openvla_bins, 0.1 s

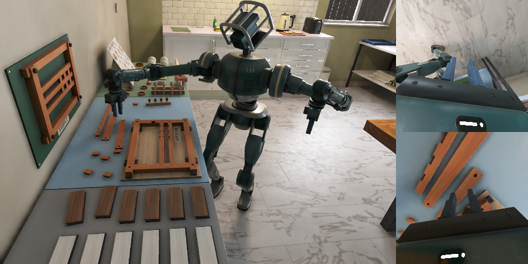R -430 -100 1393, -5 86 50, 50 -41 76, 28. L 523 -10 1220, -5 86 50, -50 42 -76, 28. Base. Camera 712, 5 -86 -50

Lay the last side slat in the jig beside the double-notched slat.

122 125 132 127 140 136 64 128 128 128 128 128 128 64 128 128 128
